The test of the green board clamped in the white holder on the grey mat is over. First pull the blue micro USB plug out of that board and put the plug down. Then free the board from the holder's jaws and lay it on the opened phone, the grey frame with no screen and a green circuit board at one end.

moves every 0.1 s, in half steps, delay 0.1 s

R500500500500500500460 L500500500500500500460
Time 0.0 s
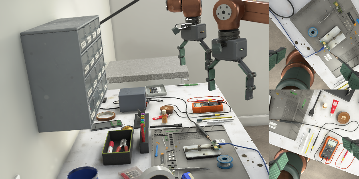C517 R559588598500600500443500582138e565475670 L571591508500600500443500582138e654534476

R501490496500502500460 L498494501503502501460
R503476489500502500460 L494484502504506501460
R505446477500506500460 L489466504511514503460
R506418467500510500460 L481450506518520503460
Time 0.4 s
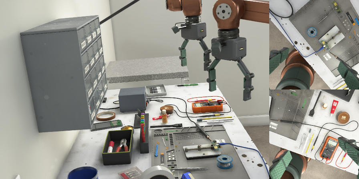C517 R559586597500600500444500583118e565474670 L570590509500600501445499583124e654534475

R506396454500514500460 L475434508525526505460
R508384441500516500460 L470424510529530505460
R512386425500518500460 L468418512529534505460
R513394410500522500460 L466414513532534507460
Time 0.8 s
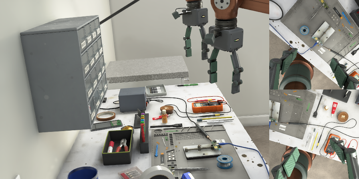C517 R560570589500600500450500587082e565469669 L566580510499599515457486589088e651530473

R516410394500524500460 L468414512532534507460
R517426381502526499461 L468414510532534507460
R518438372502526499500e443522386 L468414510531534505460
R519446368499526498500 L468414510531534505460
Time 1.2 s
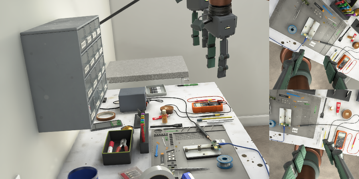C517 R562556572500600500462500593046e558470659 L561566512500595532476469592051e647524470

R519448368500528500500 L466414513531534505460
R521450367500528500500 L469414514532534507462e456436499
R521450367500528500500 L469414514530534507500e456422493
R520450366498528501500 L468414510530534507500e453416498
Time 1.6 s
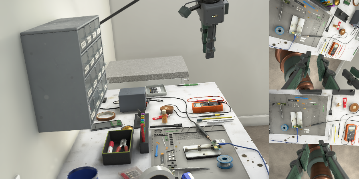C517 R565546548500600501479499598030e548473633 L555550515506587549497451587011e638512470

R519452370498526501500 L469416508530532507500e450416508
R519452374498526501500 L470420510529532505500
R516460394498522501500 L476432510525526505500
R514468418498516501500 L482448508518520505500
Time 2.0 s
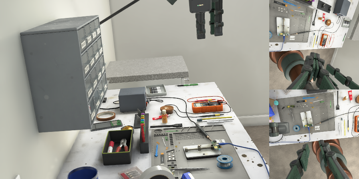C517 R568539528500600500494500600030e546473612 L550537516513578561513438577000e630498473

R509480449498510501500 L489468506511512503500
L495482504
hold
hold
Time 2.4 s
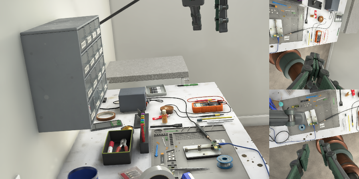C517 R569536521500600500498500600030e547473605 L549533516516575564518434573000e627494475

R500500500500500500500
hold
hold
hold
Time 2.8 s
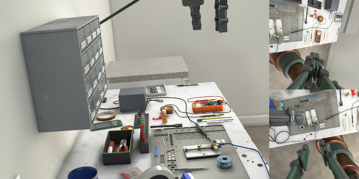C517 R569536521500600500498500600030e547473605 L549533517516575564518434573000e627494475

R502502499 L500504500
R502510499e500510500 L500510500e499514504
R502520499e500520500 L502520499e499526504
R500530500e500530500 L502530499e499538504
R500538500e498540501 L502538499e499546504
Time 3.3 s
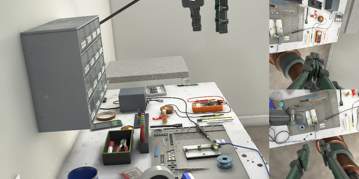C517 R569538521500600500498500600030e547474605 L549535517516575564518434573000e627496476

R500546500e498546501 L500546500e497552505
R501554502e498554501 L500554500e497560505
R501562502e498560501 L500562500e499566504
R500566500e498564501 L500568500e499568504
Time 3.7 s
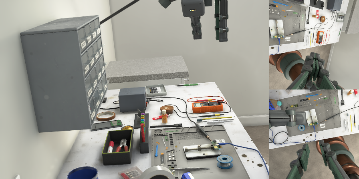C517 R569545521500600500498500600030e546481605 L549542517516575564518434573000e627504477

R500562500e497562499 L502564499e499566503
R502560499e497560499 L501560502e499564503
R502556499e497558499 L502556499e498562501
R502554499e497556499 L501552502e498560501
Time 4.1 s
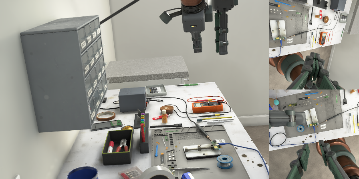C517 R569555521500600500498500600030e546491605 L548552516516575564518434573000e627514477

R500552500e497556499 L500552500e498560501
R500554500e497556499 L500554500e497560499
R501554502e496556499 L502554499e499562498
R501554502e496554499 L502554499e499560498
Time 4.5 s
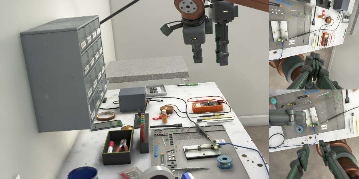C517 R569564521500600500498500600030e546500605 L548561517516575564518434573000e627524477

R502548499e496550499 L502548499e499556496
R502548499e495550497 L500548500e497556499
R502548499e495552497 L501548502e497558497
R500552500e495554497 L500552500e497562497
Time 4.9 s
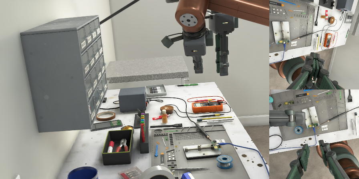C517 R569574521500600500498500600030e545511605 L548571516516575564518434573000e627536477

R500556500e495558497 L500556500e497564497
R500556500e495558497 L500556500e497564497
R500556500e495558497 L502556499e499564496
R500550500e493552498 L503550501e499560496
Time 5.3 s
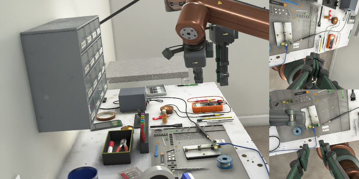C517 R569582521500600500498500600030e544518604 L548578516516576564518434573000e626544476

R500546500e493548498 L502546499e498558494
R502546499e493550498 L500546500e496558495
R502548499e492552496 L500550500e496560495
R502552499e492556496 L500552500e496562495
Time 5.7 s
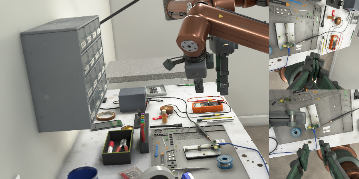C517 R569589521500600500498500600030e543526604 L548586516516575564518434573000e626554476

R500552500e492554496 L500552500e496562495
R501550502e491554497 L502550499e496562493
R500552500e491556497 L502552499e496564493
R500552500e491556497 L500550500e496564493
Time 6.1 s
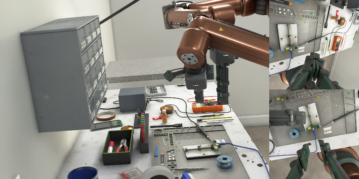C517 R569598521500600500498500600030e542535604 L548595516516575564518434573000e626564475

R500554500e490558495 L500554500e496566493
R500552500e490556495 L500552500e496566493
R502552499e490556495 L501554502e496566493
R502550499e490556495 L502552499e496566493
